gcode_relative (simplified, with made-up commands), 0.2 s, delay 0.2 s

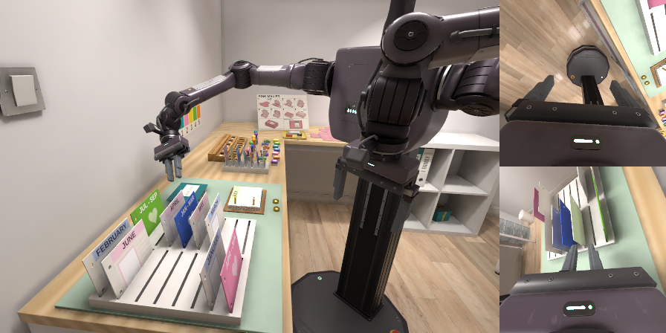R 559 -365 143, 26 71 -66, 57 -66 -48, 20. L 397 161 222, -15 -10 -98, -1 -99 10, 110. Base. Camera 839 348 465, -59 -72 -36, -78 63 3

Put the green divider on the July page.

T1 G91 G1 X26.6 Y3.5 Z2.5 A-3.6 B-4.9 C1.0 S20.3
